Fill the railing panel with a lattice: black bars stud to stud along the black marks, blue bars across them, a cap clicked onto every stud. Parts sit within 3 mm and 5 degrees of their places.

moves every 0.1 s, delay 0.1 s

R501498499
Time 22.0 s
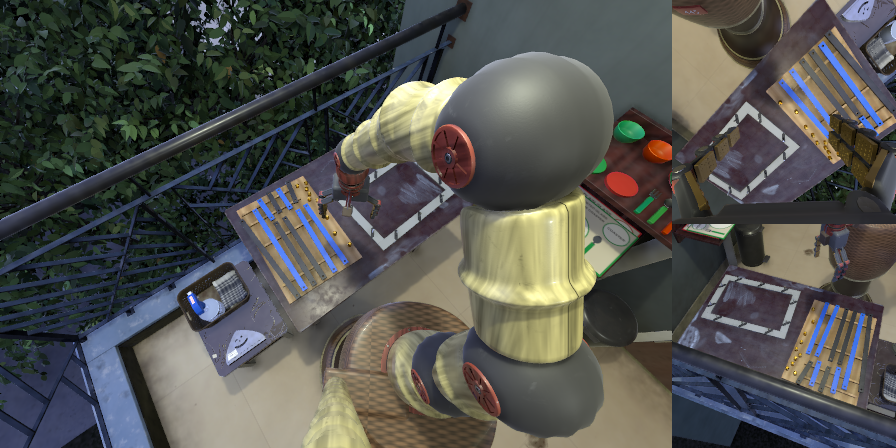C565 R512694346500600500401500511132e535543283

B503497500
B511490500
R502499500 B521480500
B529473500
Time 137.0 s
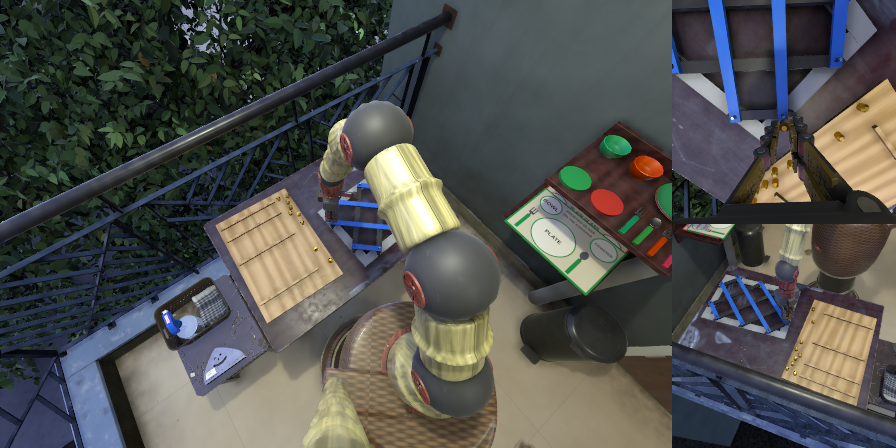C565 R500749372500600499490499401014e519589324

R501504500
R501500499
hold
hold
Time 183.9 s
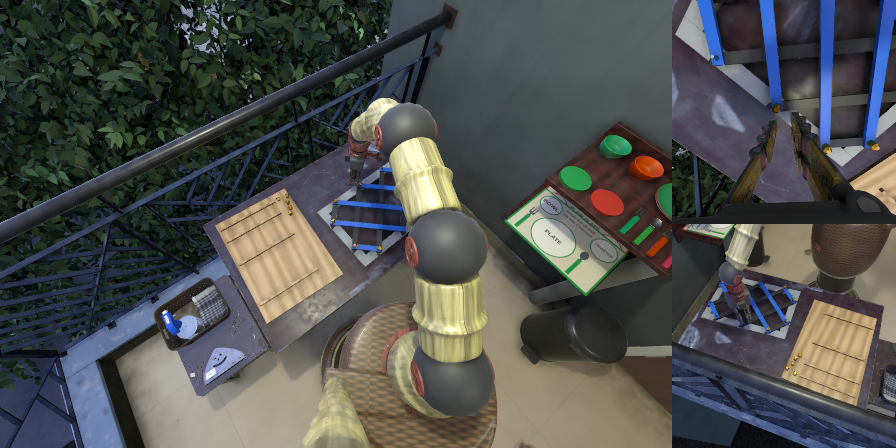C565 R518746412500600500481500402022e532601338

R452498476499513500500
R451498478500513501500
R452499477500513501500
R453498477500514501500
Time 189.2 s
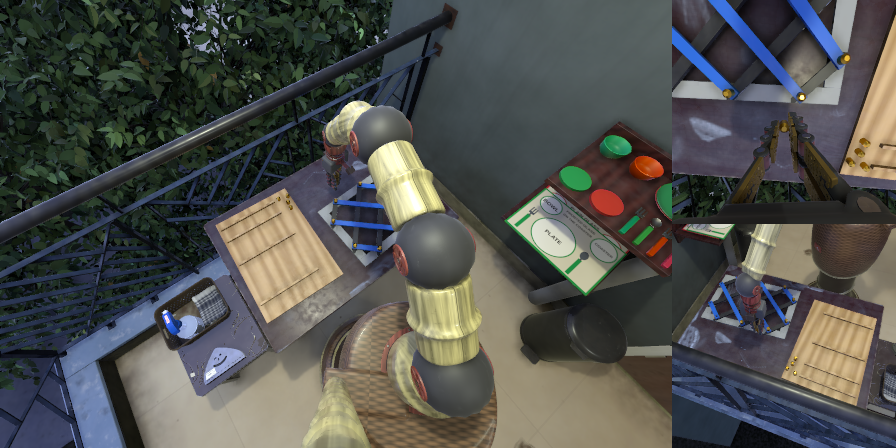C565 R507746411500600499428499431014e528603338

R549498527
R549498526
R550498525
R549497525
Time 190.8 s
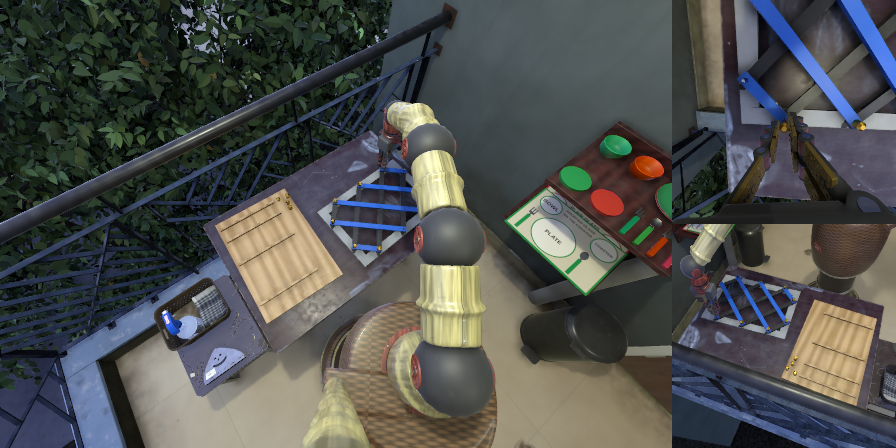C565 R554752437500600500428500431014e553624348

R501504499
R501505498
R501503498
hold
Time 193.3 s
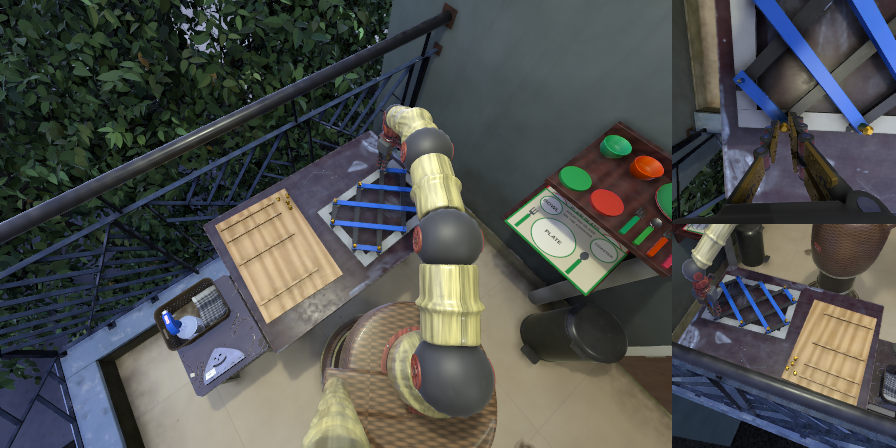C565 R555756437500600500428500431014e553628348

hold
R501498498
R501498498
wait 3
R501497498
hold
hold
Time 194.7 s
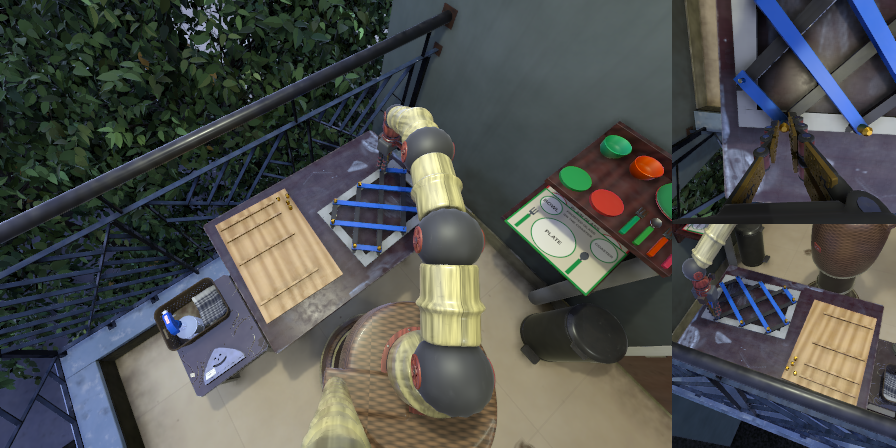C565 R555756436500600500429500430014e553627348

hold
hold
R500497499
hold
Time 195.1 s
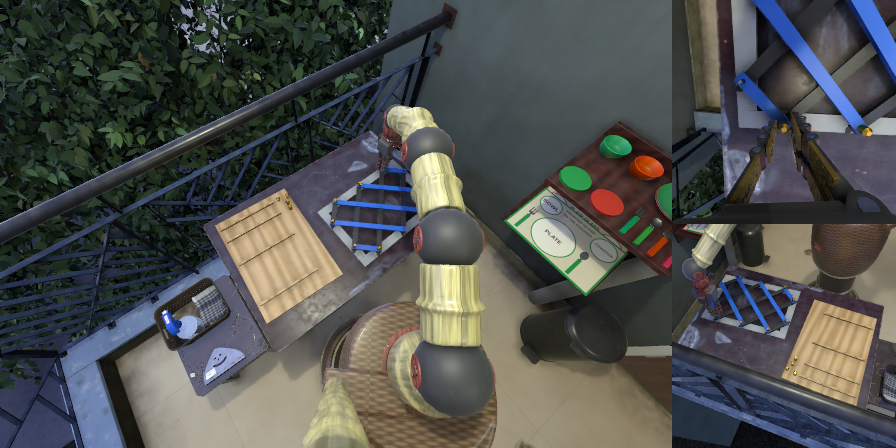C565 R555755436500600500429500430022e553627348

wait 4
R500498499
hold
hold
hold
R500491498
R497483497
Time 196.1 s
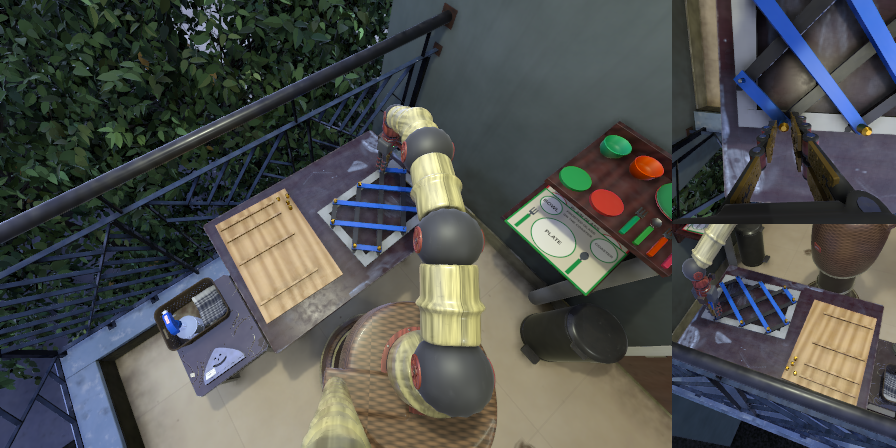C565 R555755436500600500429500430022e553626348

R485475492
R472475485500500500503
R460482480
R453493476
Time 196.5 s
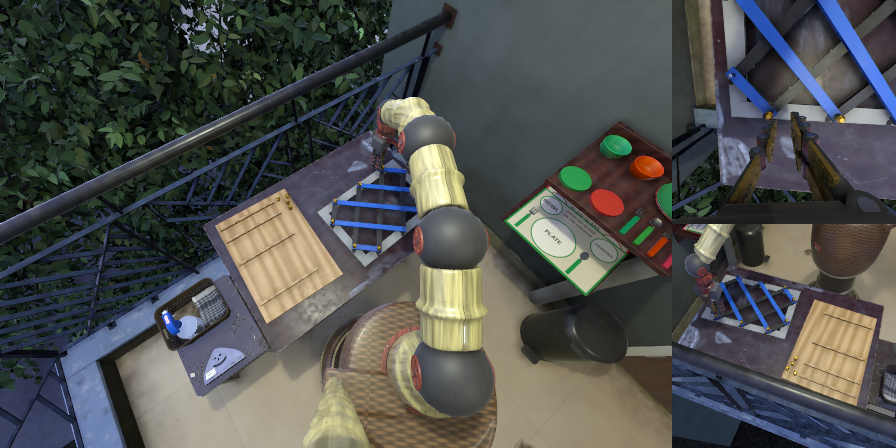C565 R543746431500600500429500430022e547614346

R450498475
R450498475
R451498475
R451498475
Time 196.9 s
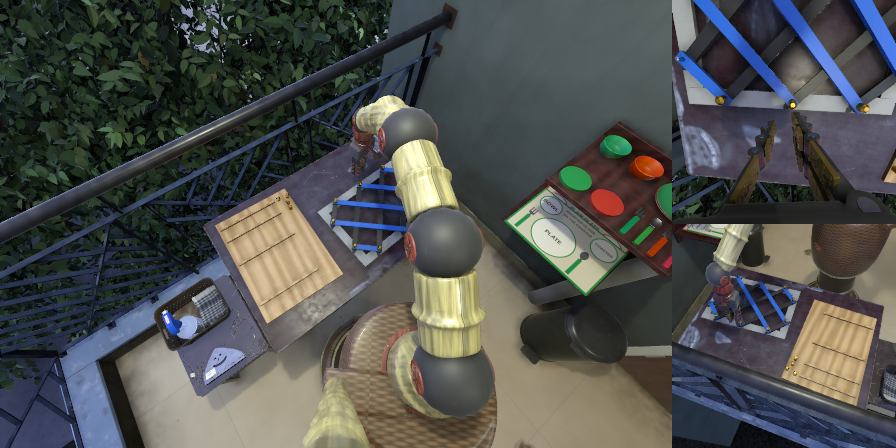C565 R522746421501600500429500430025e534607341

R451498475
R450497475
R450498474
R450498475
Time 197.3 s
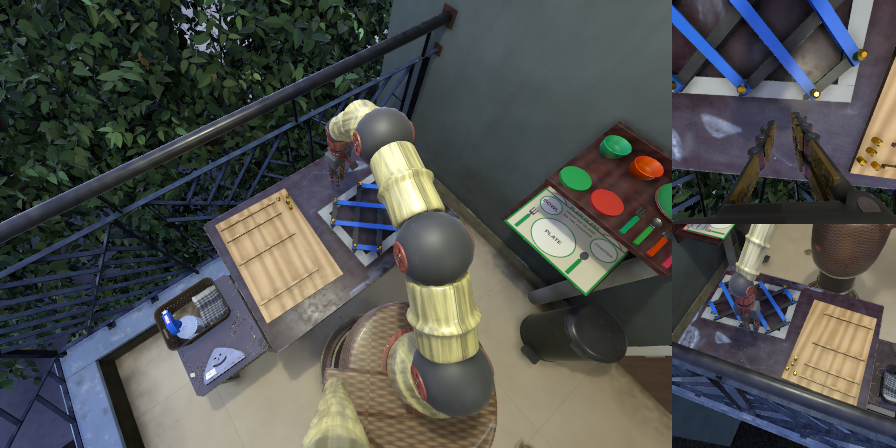C565 R500746410501600500429500430025e522604337

R451498475
R451498475
R451498475
R451498475
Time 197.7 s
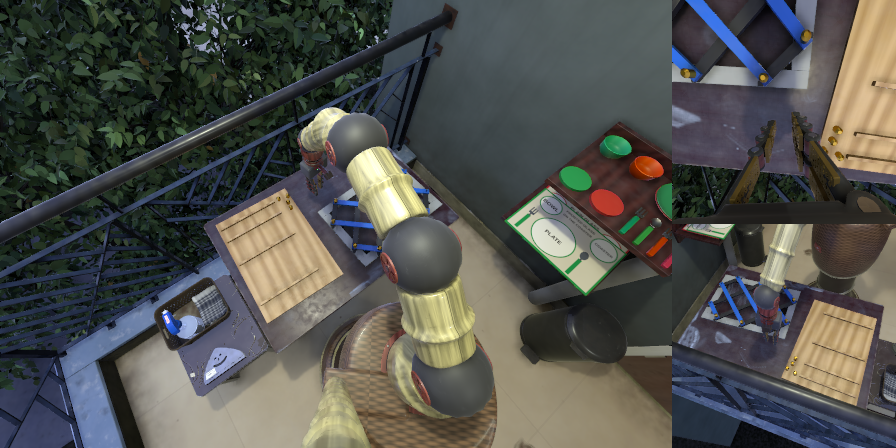C565 R478746400501600500429501430025e510602331

R451498476
R454500477
R464506482
R476511487
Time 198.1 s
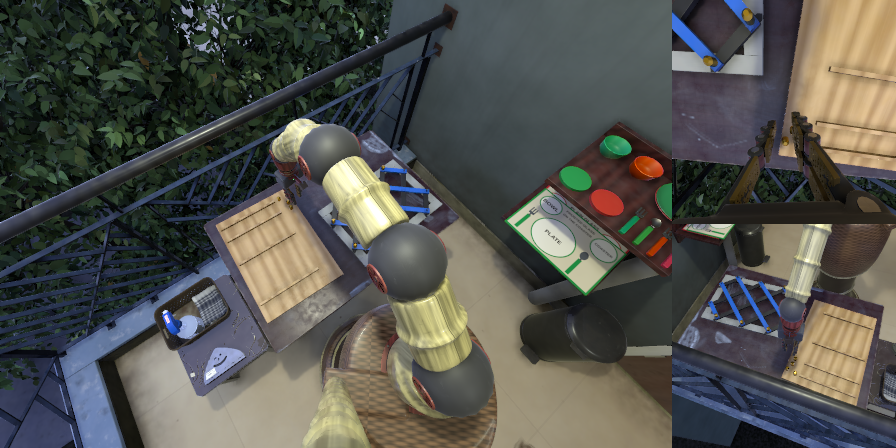C565 R459747391501600500429501430025e499604327

R488512493
R497510498
R501505500
hold
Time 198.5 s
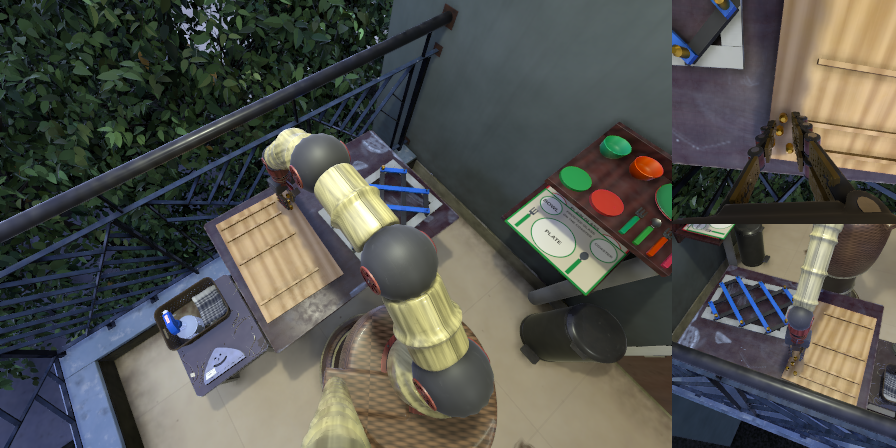C565 R456752390500600500429500430025e497609326

hold
hold
R501504499
R502510499
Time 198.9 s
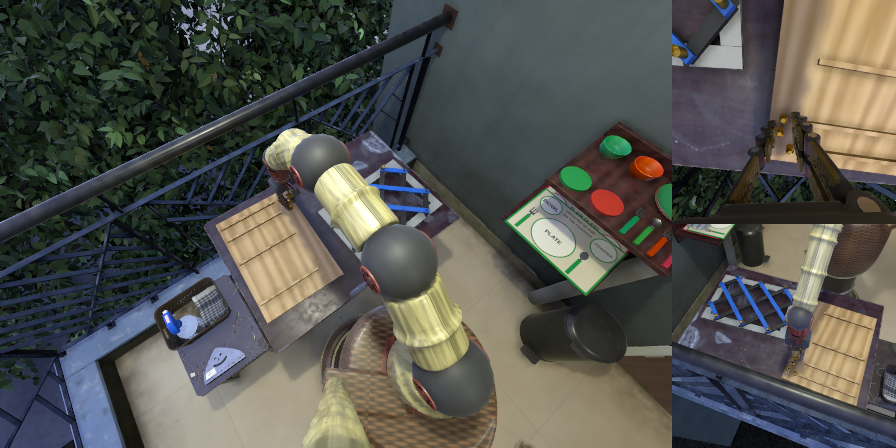C565 R456753390500600500429500430025e496609327

R502516498
R501517499500500500490
R500511499
R500503500
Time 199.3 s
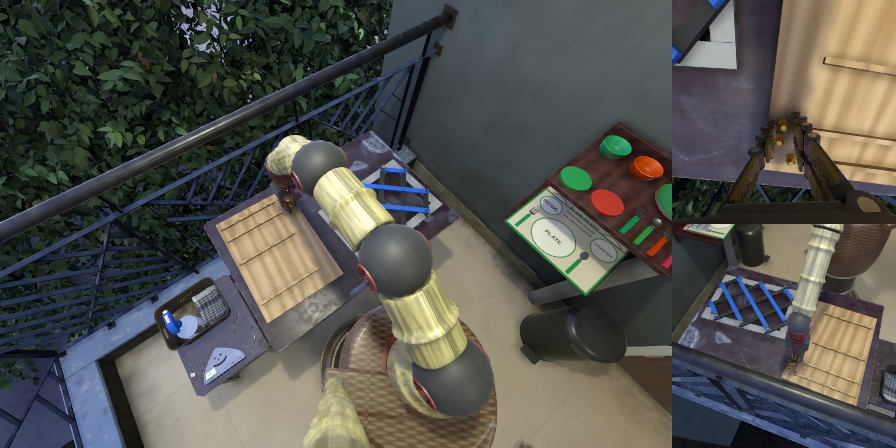C565 R456760389501600499429500430025e496615328

hold
hold
hold
R501498499500500500492
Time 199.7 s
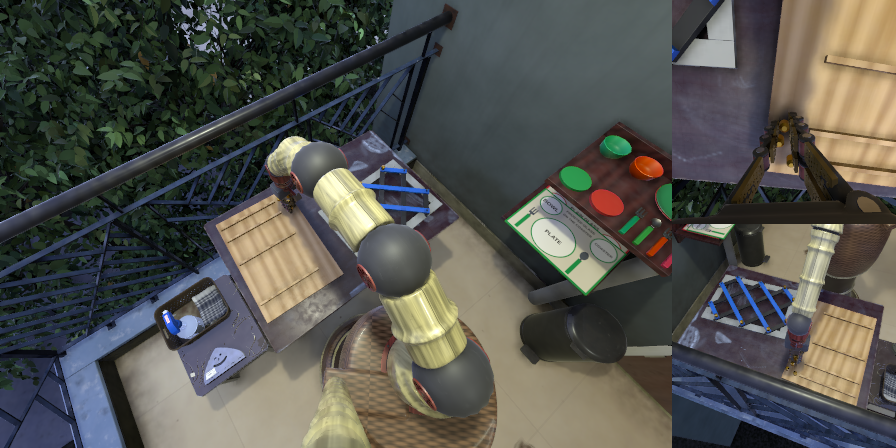C565 R456761390500600499429500430015e496615328

R501498499500500500492
R501498499500500501492
hold
hold
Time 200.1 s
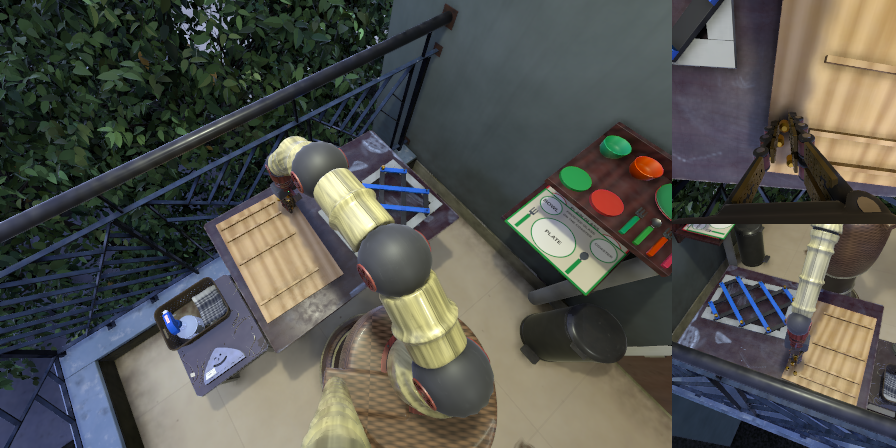C565 R456761390500600499429499430014e496615328

hold
hold
hold
hold
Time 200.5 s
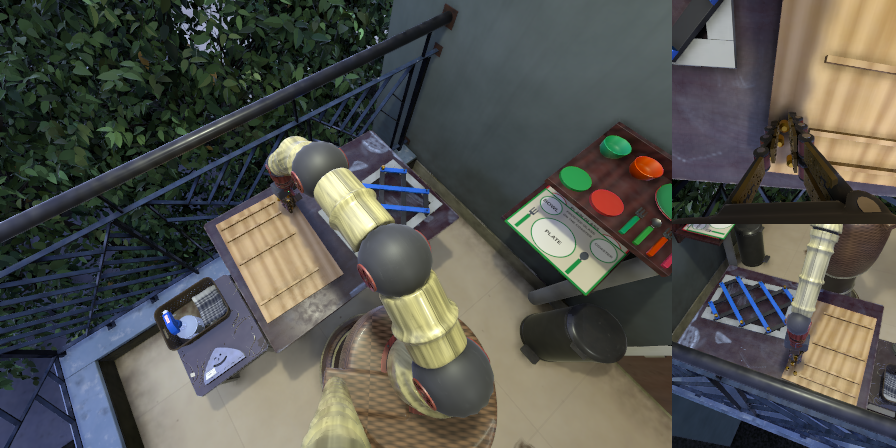C565 R456761390500600499429499430014e496615328

hold
R500491499
R501483499
R505470498
R513463496
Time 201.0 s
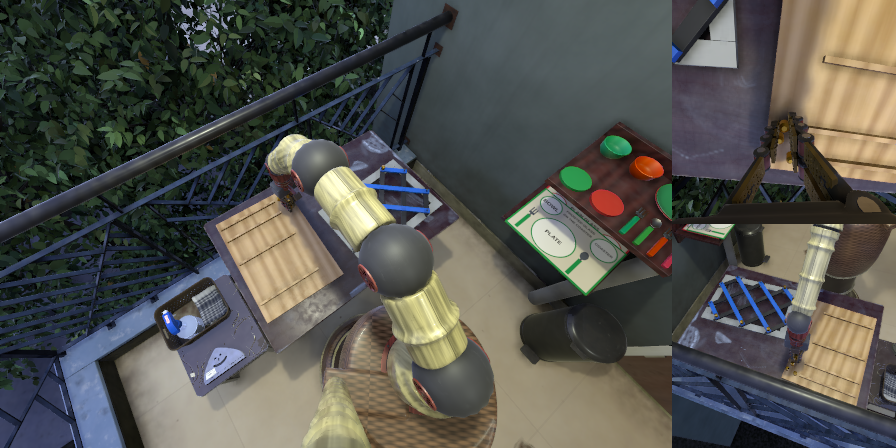C565 R457756389500600499429499430014e497609327

R529468493
R544482489
R551493488
R553496489
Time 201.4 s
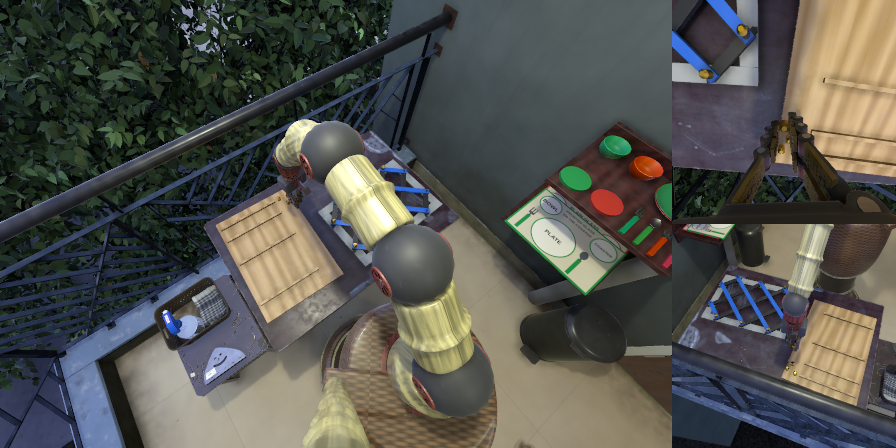C565 R470746387499600500429499430014e506596325

R553498488
R552498487
R552499487
R553498487
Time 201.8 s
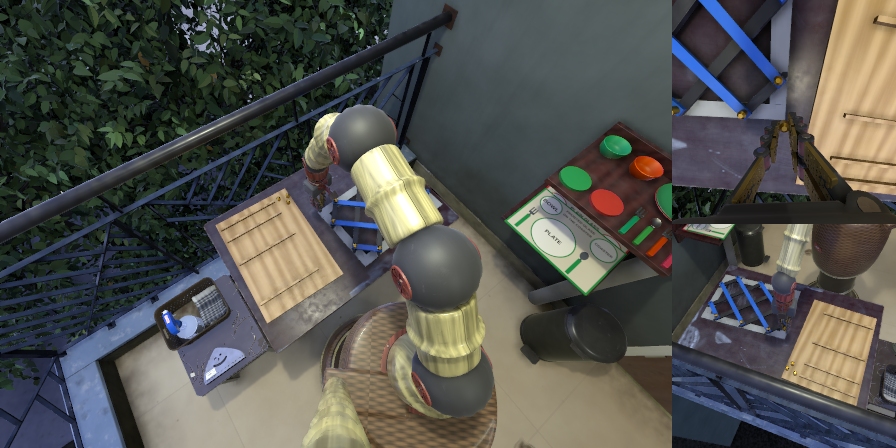C565 R493746381499600499429499430014e518589325

R553498488
R553498488
R552499488
R553499487
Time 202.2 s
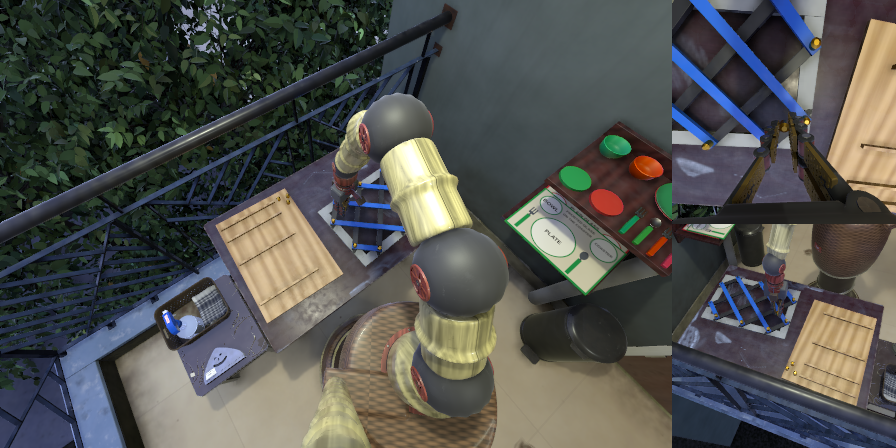C565 R515746376499600499429499430014e531585325

R553498488
R553498487
R552498488
R552499488
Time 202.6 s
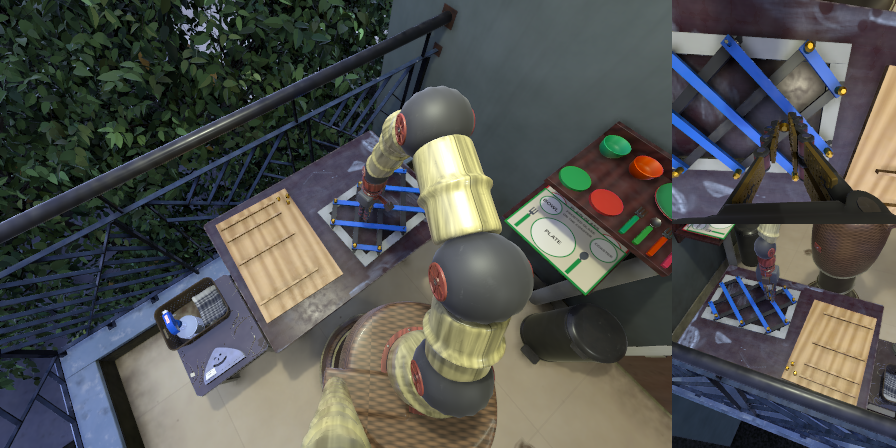C565 R538746371499600499429499430014e545582324

R553499488
R552499487
R548500489
R542502491
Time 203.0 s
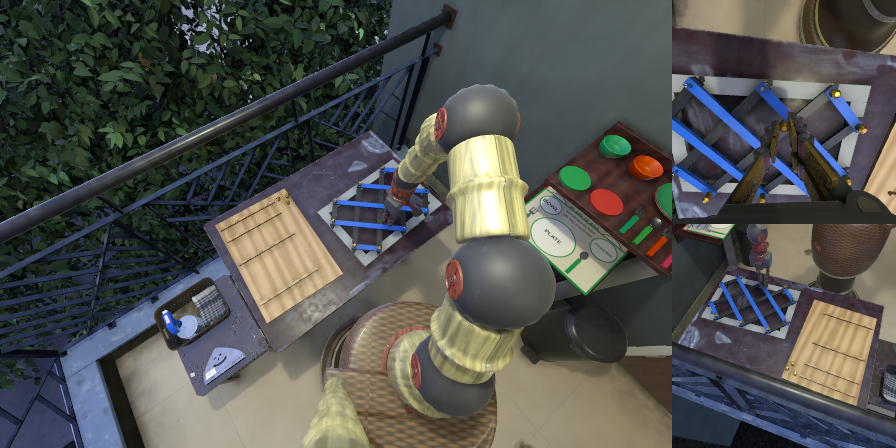C565 R559746366498600499429498430014e559581323

R529507493
R517510496
R507510498
R502508499
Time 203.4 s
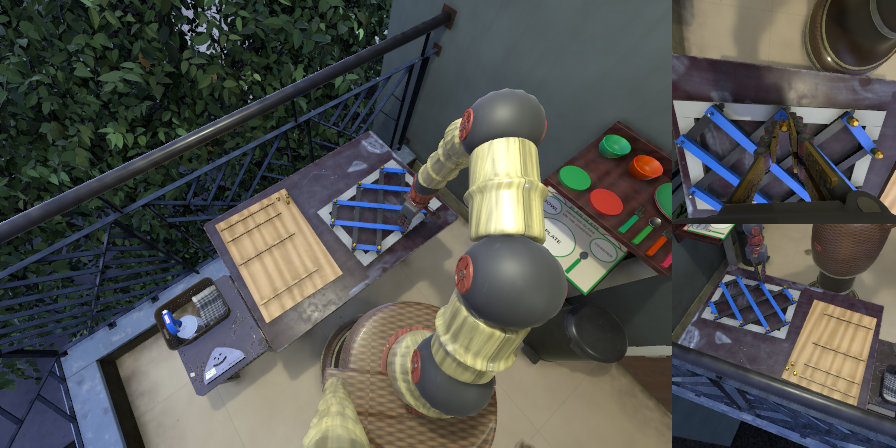C565 R570750364499600499429499430014e564584324

R499504499
R500500500
hold
hold
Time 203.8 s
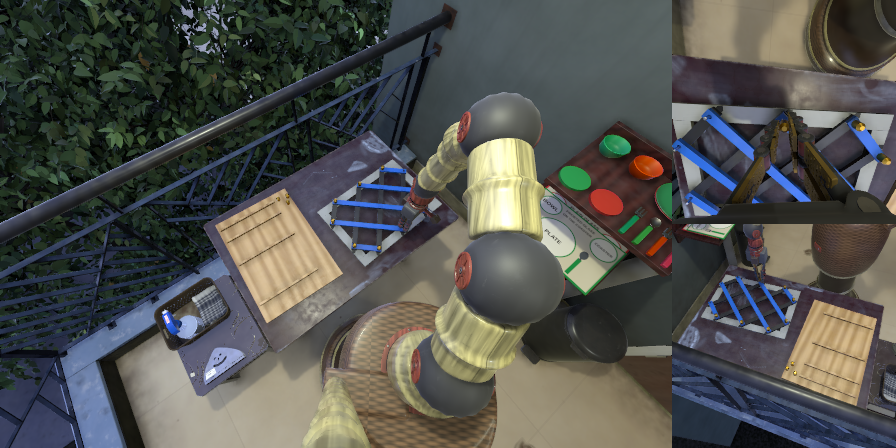C565 R570752364499600499429499430014e564585325

R500501499
R501504500
R501505500
R501504499
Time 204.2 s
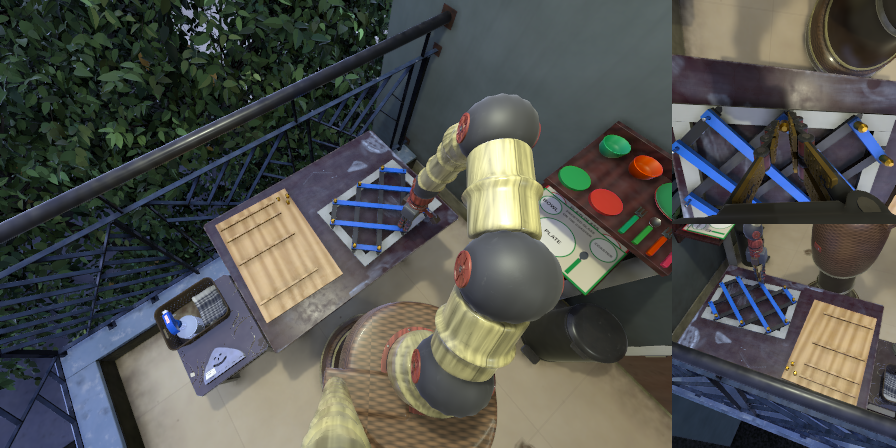C565 R570754364499600499429499430014e565587325

R500501499
hold
hold
hold
R501503499
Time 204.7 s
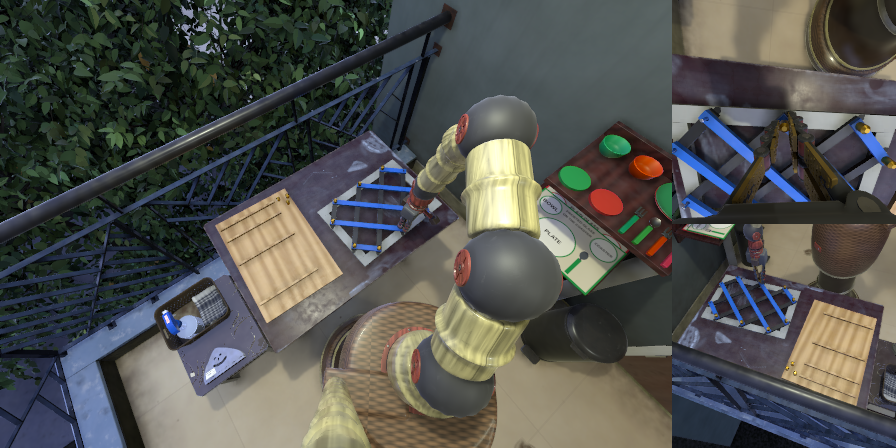C565 R570754364499600499429499430014e565588326

R501507499
R500509499
R500509499
R500510499
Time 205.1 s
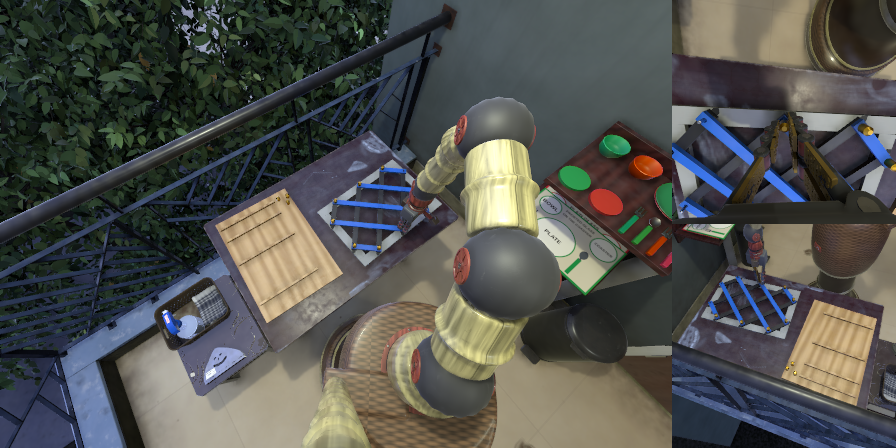C565 R571756365499600499429499430014e565589327

hold
R500505499
R500501498
R500499498
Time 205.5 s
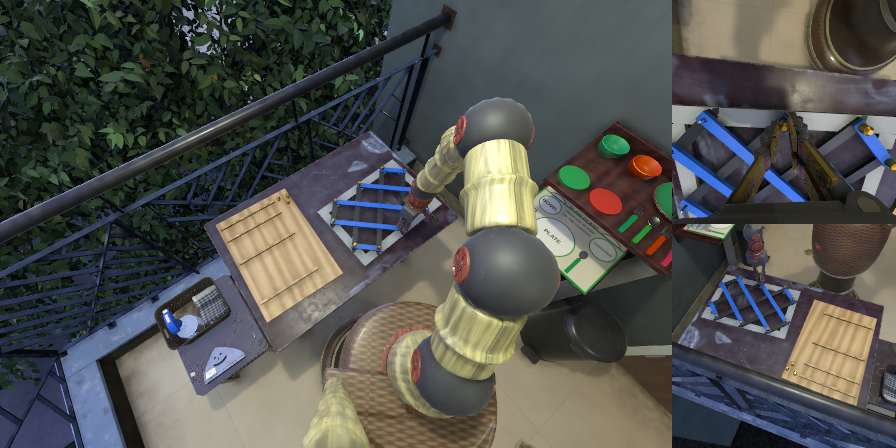C565 R571756365499600499429499430014e565589328

R500498499
R500497499
hold
hold
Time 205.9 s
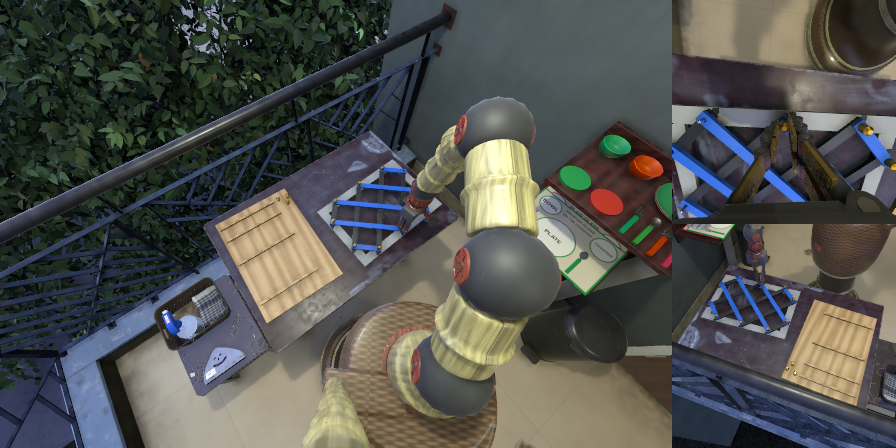C565 R570756364499600499429499430014e565589326

hold
hold
R501498499
R501497499
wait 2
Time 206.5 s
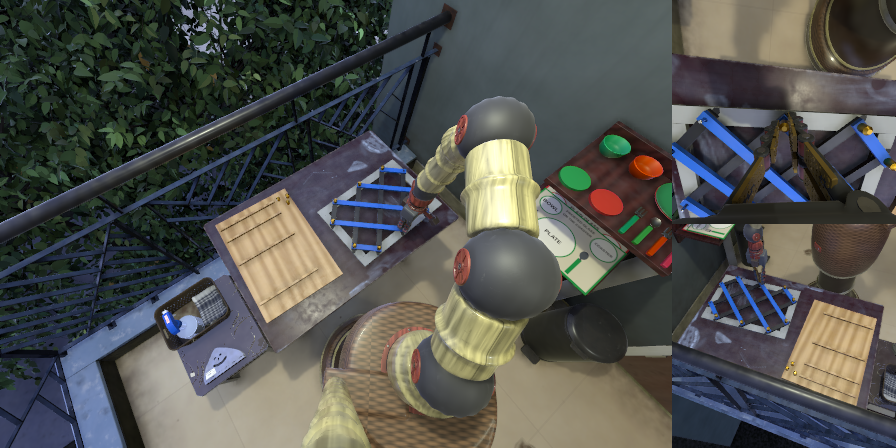C565 R570755364499600499429499430014e565588326

R500498499
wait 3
R501496499
R501495499
R500497499
